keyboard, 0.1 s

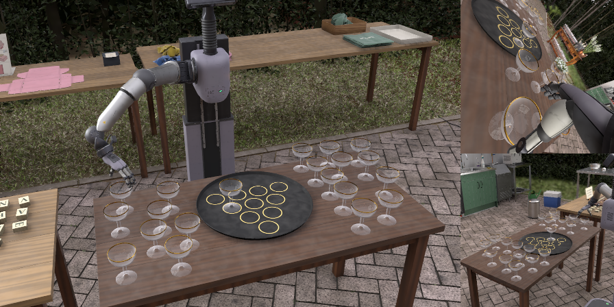R -443 914 1474, 0 100 0, 83 0 -56, 81, tips 13 -21 98, 18 100 98, 3 100 99, -11 101 96. Base. Camera 1055, -1 48 88, 100 3 0

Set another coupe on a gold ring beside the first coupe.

> f8
